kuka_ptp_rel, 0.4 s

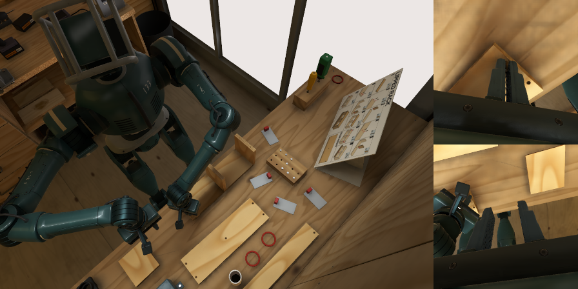R joints 109 51 -101 108 -78 90 56, 432 -222 259, 0 0 -100, -1 -100 0, 34. L joints 87 -5 -116 81 -89 64 -153, 397 -81 35, 1 0 -100, -86 -52 -1, 4. Torso joints 443. Base. Camera 766 -147 1147, -40 28 -87, 68 73 -8

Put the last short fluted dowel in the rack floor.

R: PTP_REL {A1 0.04, A2 0.05, A3 0.01, A4 0.21, A5 -0.03, A6 -0.01, A7 0.17}
L: PTP_REL {A1 1.68, A2 0.67, A3 1.05, A4 1.82, A5 0.76, A6 1.07, A7 0.57}
L: GRIP(16.1)
